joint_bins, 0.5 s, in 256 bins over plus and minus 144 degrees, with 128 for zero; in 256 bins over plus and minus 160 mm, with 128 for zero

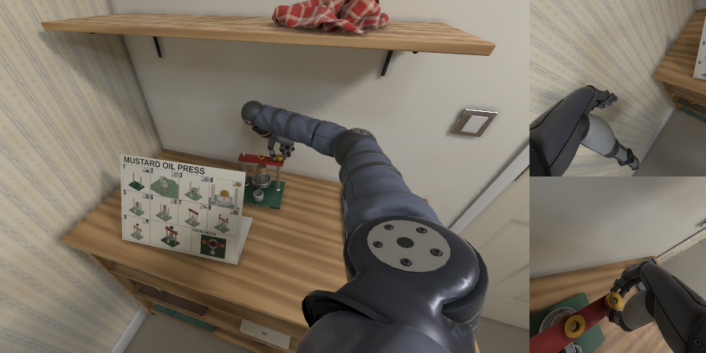R joints 68 60 -67 69 46 -108 116, 520 -587 191, 0 0 -100, -41 -91 0, 23, tips 13 26 124, 23 65 125, 6 64 125, -10 43 56, -22 42 51. L joints 88 51 -55 105 68 -98 45, 555 254 428, 0 0 -100, -100 0 0, 96, tips 15 12 123, 21 -106 124, 4 -106 125, -13 -107 122, -28 -104 102. Torso joints 799. Base. Head -47 41. Camera 106 -61 669, 51 -55 -66, -73 -68 0

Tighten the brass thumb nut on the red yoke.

128 126 129 125 128 126 132 21 128 129 128 128 128 128 128 128 128 128 128 128 128 128 128 128 128 128 128 128 128 128 255 128 128 128 128 128 128 128 128 128 128 128 128 128 128 128 128 128 128 128 128 128
